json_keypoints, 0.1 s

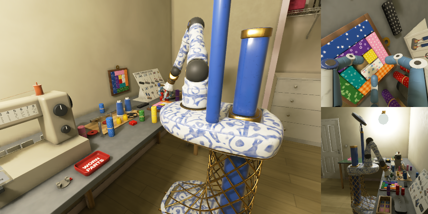R 436 -317 80, 46 0 -89, 39 -90 20, 53, tips 0 -35 136, 30 17 136, -30 17 136. Base. Camera -179 728 437, 50 -80 -34, -86 -51 -4
{"arm": {"points": [381.1, -316.8, 186.8, 422.3, -283.9, 73.0, 450.6, -350.0, 87.7], "thumb": [0.0, -34.8, 136.0], "index": [29.9, 17.1, 136.0], "middle": [-30.2, 17.2, 135.9]}, "base": [0.0, 0.0, 0.000]}

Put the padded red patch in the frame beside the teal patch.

{"arm": {"points": [381.0, -315.1, 187.6, 421.5, -280.9, 73.5, 451.1, -348.5, 88.7], "thumb": [0.0, -35.8, 137.0], "index": [31.9, 18.1, 138.0], "middle": [-31.2, 18.2, 137.9]}, "base": [-0.1, 0.0, 0.000]}
